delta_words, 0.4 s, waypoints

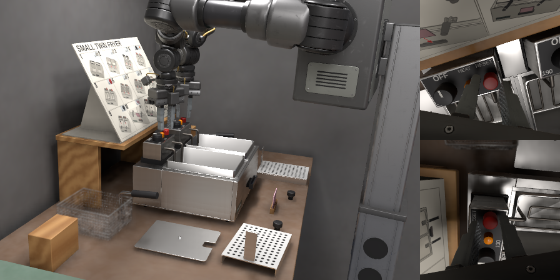R -73 367 1520, 0 100 0, 100 0 5, 27. L -119 367 1352, 0 100 0, 73 -1 69, 27. Base. Camera 1378, 2 29 96, 100 -6 0

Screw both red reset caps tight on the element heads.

R away 1 ccw 55 L right 1 down 2 away 1 ccw 57 B500500500
